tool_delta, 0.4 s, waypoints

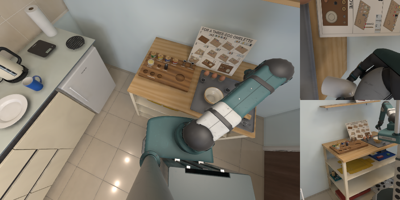R 780 746 491, 70 70 -10, 15 -1 99, 17, tips 15 24 124, 16 66 125, 7 45 63. Base. Camera 1727, 0 92 39, 100 0 0

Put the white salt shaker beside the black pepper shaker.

R569514428491500489485t501513497i502488497m500500500 B500500500
